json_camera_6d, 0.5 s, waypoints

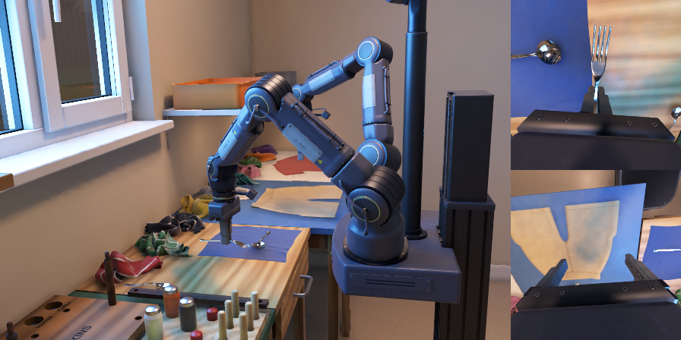R 178 -60 1862, 4 97 23, -24 23 -94, 110. L -85 204 1477, 4 97 23, -41 22 -88, 7. Base. Camera 1353, -4 -97 -23
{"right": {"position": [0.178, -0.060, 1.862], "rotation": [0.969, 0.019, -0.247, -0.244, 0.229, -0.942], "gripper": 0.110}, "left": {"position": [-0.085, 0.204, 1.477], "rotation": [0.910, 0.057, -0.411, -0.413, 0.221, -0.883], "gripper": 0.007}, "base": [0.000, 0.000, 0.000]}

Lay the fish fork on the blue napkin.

{"right": {"position": [0.178, -0.060, 1.862], "rotation": [0.969, 0.020, -0.247, -0.244, 0.231, -0.942], "gripper": 0.110}, "left": {"position": [-0.040, 0.175, 1.526], "rotation": [0.530, 0.172, -0.830, -0.847, 0.152, -0.510], "gripper": 0.004}, "base": [0.000, 0.000, 0.000]}
